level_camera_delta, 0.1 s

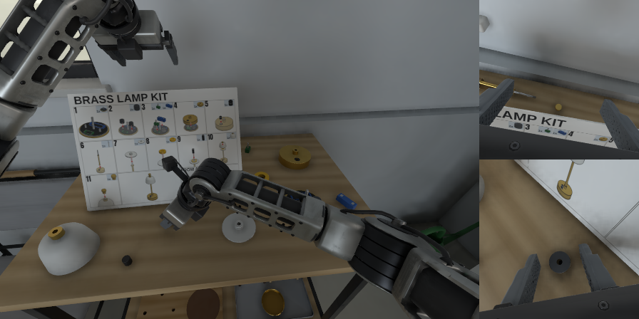R -165 417 315, -54 80 24, 41 0 91, 50. L -214 103 518, -8 64 76, 99 0 11, 110. Base. Head 8 38. Camera 1242, 0 61 79, 100 0 0

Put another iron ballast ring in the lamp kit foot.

R500500500500500500465 B500500500 E499499
